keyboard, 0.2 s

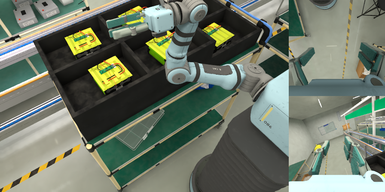R -93 369 467, -92 -3 -38, -37 33 87, 44. L 171 1007 -93, 0 100 0, 54 0 -84, 120. Camera 2032, -5 82 57, 100 6 0

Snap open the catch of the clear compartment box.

R> a1 f17 L> f17
